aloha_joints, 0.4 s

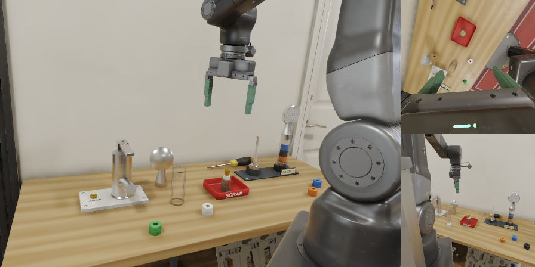R joints 19 16 99 0 64 73, 412 -195 290, 1 0 -100, -100 2 -1, 110. Torso joints 502. Base. Camera 91 495 415, 48 -84 -26, -85 -51 8
[0.324, 0.273, 1.723, -0.008, 1.125, 1.275, 1.00, 0.502, 0.000, 0.000, 0.000]

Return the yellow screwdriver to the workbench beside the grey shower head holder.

[0.317, 0.266, 1.723, 0.001, 1.135, 1.273, 1.00, 0.502, 0.000, 0.000, 0.000]
